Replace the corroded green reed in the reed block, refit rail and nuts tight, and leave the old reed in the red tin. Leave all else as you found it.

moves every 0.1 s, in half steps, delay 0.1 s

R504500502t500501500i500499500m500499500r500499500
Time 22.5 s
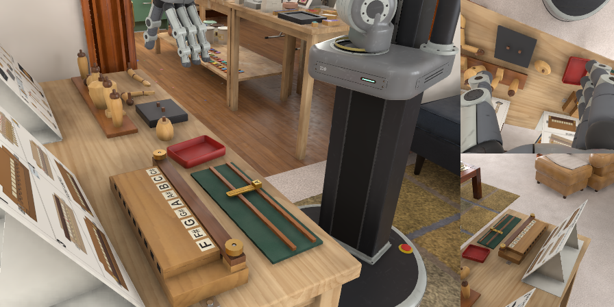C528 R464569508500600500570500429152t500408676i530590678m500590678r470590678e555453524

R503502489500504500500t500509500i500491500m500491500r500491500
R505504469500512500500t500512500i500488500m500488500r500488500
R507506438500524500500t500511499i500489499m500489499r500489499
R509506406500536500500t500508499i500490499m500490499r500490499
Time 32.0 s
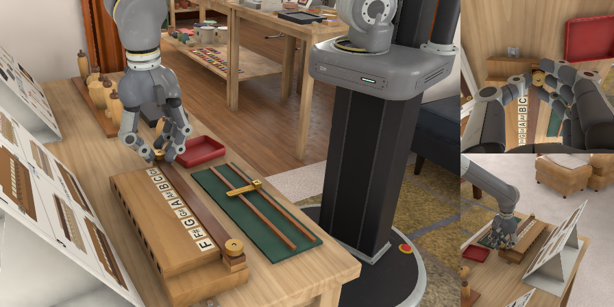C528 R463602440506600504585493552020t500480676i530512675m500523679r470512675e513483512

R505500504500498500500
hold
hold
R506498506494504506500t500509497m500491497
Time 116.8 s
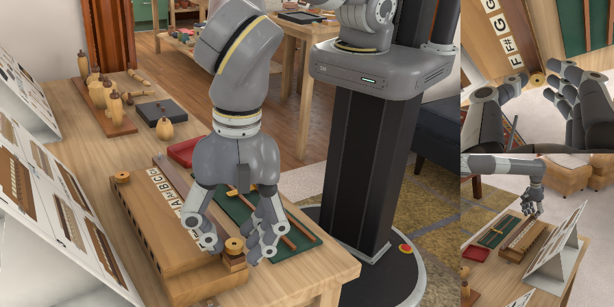C528 R501602370500600500600500504032t500472676i530524678m500527679r470524678e513513471

R503502505500594500500i500501500
R503500505500592500500
R505500504500592500500e510532470
R504502502500594500500
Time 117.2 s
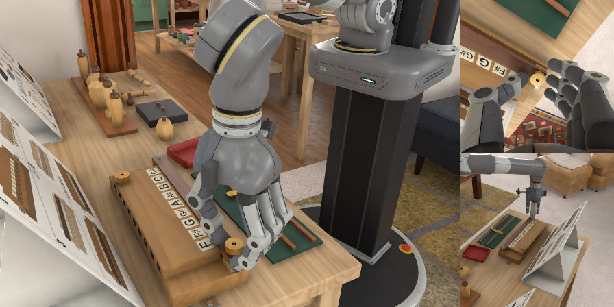C528 R501601370500600500577500437032t500471676i530526678m500527678r470526678e514513471

R502502503500594500500
R504498502498594501500e511528472
R504500502498594501500
R503502505499596498500
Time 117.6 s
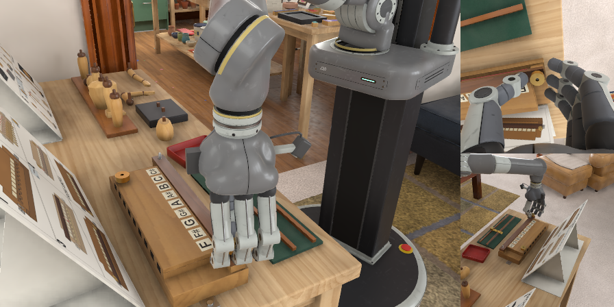C528 R501601370499600500515500401032t500471676i530526678m500527678r470526678e513513471

R504500502499596498500e509534472
R504500502500596500500
R502502503500598500500
R504500502498596501500e511526472
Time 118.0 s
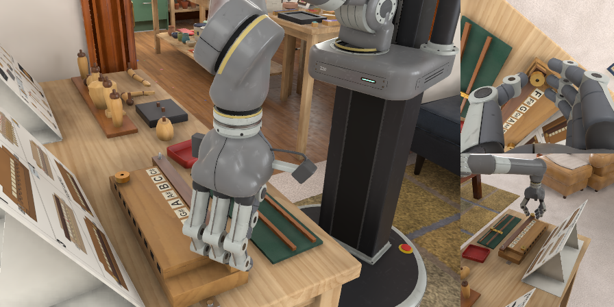C528 R501602370500600500444500417032t500471676i530526678m500527678r470526678e514513471

R505500504498596501500
R504500502500596500500e512532469
R503500501499596498500
R504502502499596498500
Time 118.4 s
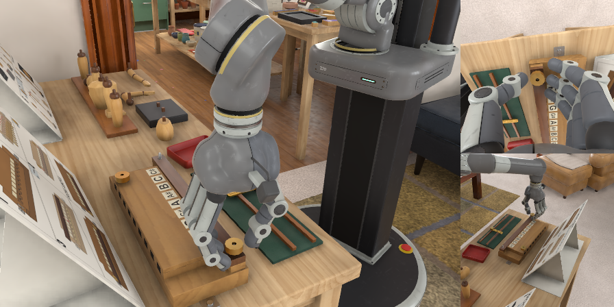C528 R501601370500600500403500477032t500471676i530526678m500527678r470526678e514512471

R502500503500596500500e510532470
R504500502498596501500
R502502503500590500500
R502500503500554500500
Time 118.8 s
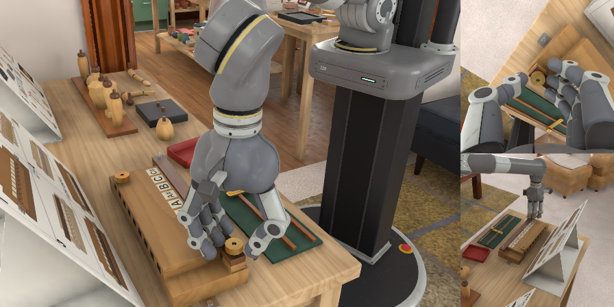C528 R501601370500600500409500541032t500471676i530526678m500527678r470526678e514512471

R504500502
R502500503500502500500
R502500503
Rt500505500i500495500m500495500r500496500
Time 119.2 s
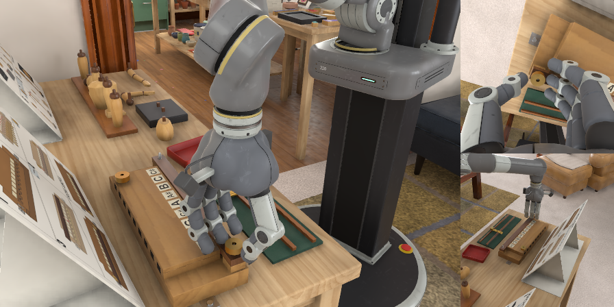C528 R501601370500600500428500569032t500471676i530526678m500527678r470526678e514511471

R503502505500498500500t500506500m500494500r500495500
R503500505498496501500i500495500m500494500
R503500505498496501500t500501499i500499500m500499499r500501500
R504500502500494500500t500505498i500498499m500497498r500499499
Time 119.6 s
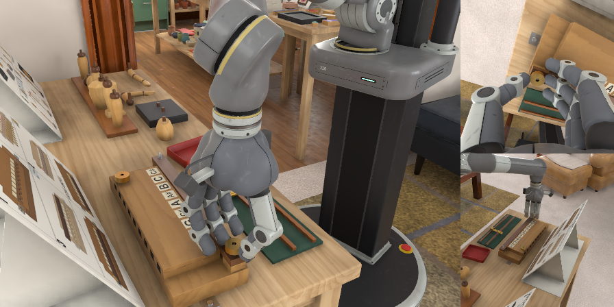C528 R501601370500600500426500568024t500476676i530521678m500523679r470522678e514511471

R504500502500492500500t500510496i500496498m500494498r500496499
R502500503500484500500t500512495i500495498m500493498r500495498e508538470
R502498503500464500500m500492498
R500500504500442500500t500511496i500496499m500490497r500496499
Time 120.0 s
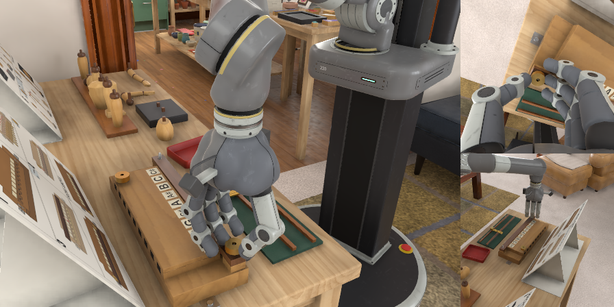C528 R501602370500600500421500562022t500478675i530518677m500523678r470519677e514512471

R500500504500422500500t500510497
R500500504498408501500r500498500e507534473
R500500504498404501500t500510497m500489497
R500500504500404500500r500499500e507536473
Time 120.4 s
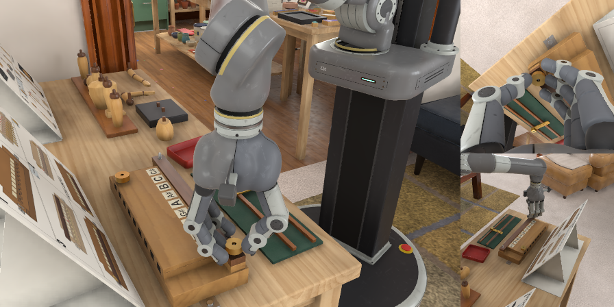C528 R501602370500600500400500510021t500479675i530514676m500523678r470515676e514512471

R500500504500404500500t500511496
R499500503500402500500i500499500m500488497
R499500503500402500500e510536470
R501500502498404501500
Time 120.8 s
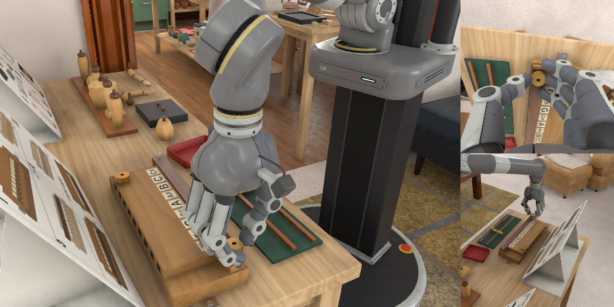C528 R501602371500600500420500439021t500479675i530514676m500523678r470515676e514512471

R499500503498404501500
R501500502501404502500e513532467
R501500502501404502500t500509497
R501500502500404500500i500501500m500489496
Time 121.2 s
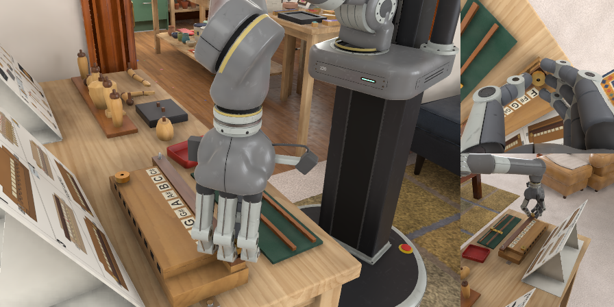C528 R501601371500600500482500402021t500479675i530513676m500523679r470515676e513513472

R501500502500404500500r500501500e511534468
R503500501500404500500
R503500501500404500500m500489497
R503500501500404500500e511536468
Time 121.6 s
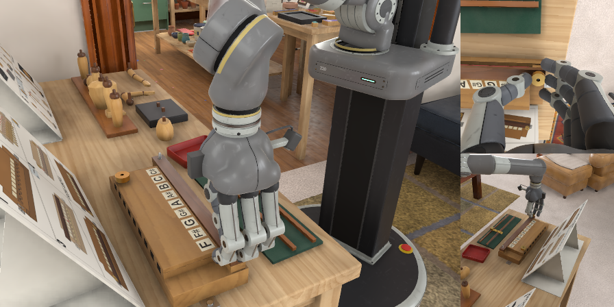C528 R501601371500600500554500416021t500479675i530514676m500523678r470515676e513513472

R504500502500402500500t500511496i500499500m500488496r500499500
R504502502500402500500
R505500501501404502500e513534467
R505500501501404502500
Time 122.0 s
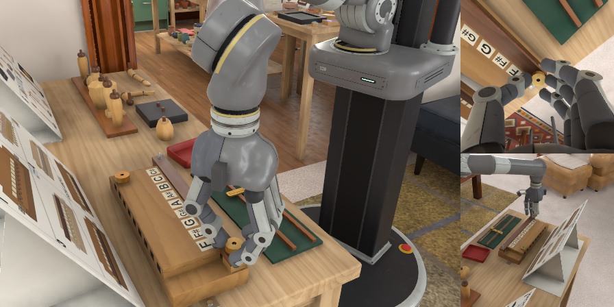C528 R501601370500600500594500466021t500479675i530514676m500523679r470515676e513513471

R504502502500404500500t500509497m500489496
R505500504500404500500i500501501m500489497r500501501
R505500504500404500500t500508498e509534472
R505502504500414500500m500490497
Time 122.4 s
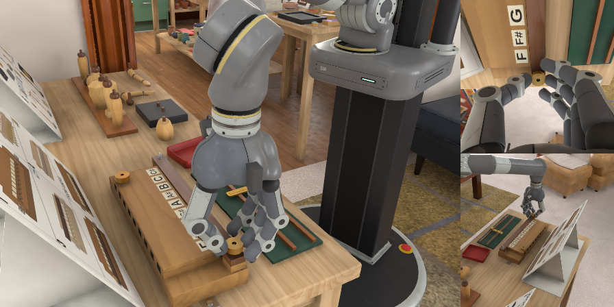C528 R501601370500600500588500547021t500479675i530514676m500523679r470515676e514513471

R505502504500450500500t500507498i500501500m500491497
Rt500506498m500492498r500501500
Rt500504499i500502501m500493498r500502501
Rt500503499i500503501m500494498r500503501
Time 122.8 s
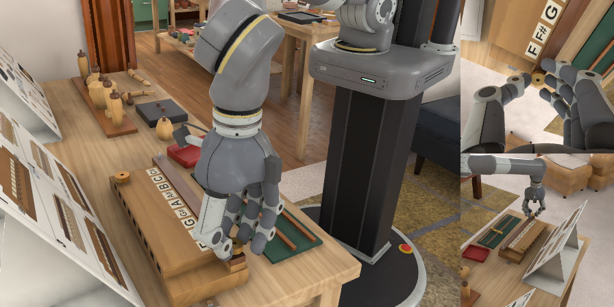C528 R501601370500600500562500579021t500478676i530515677m500523679r470516677e513514471

Rt500502499i500502500m500496498r500501500
R503502505500502500500t500501500i500499500m500499500r500499500
R502502503500512500500t500500499i500499499m500501500r500499499
R502502503500542500500t500498500i500501500m500503501r500501500
